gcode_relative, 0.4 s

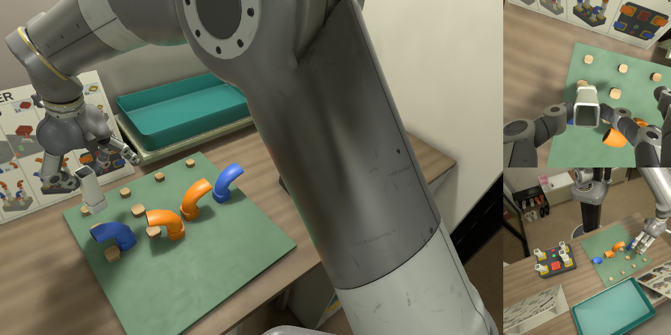R 395 569 209, 7 13 -99, 87 -49 0, 27, tips 0 -27 175, 30 98 175, 0 23 177, -30 99 175. Camera -29 191 706, 73 6 -69, 16 -98 8

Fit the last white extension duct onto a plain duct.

G91 G1 X43.1 Y-68.5 Z51.0 A-0.1 B0.0 C-2.1 S12.0
